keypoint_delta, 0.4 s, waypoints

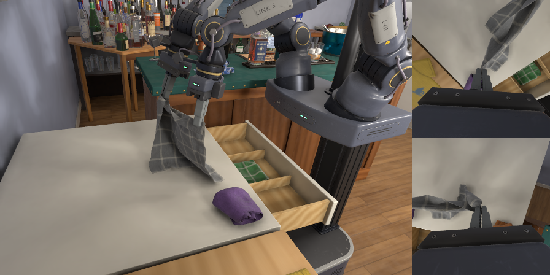R -119 304 816, -31 94 -14, -63 -9 77, 2. L -7 308 636, -16 98 -7, 43 13 89, 2. Base. Camera 1301, 2 49 87, 100 -4 0

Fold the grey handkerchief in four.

R536445507508502500509504512 L531444500491499492495499500 B500500500
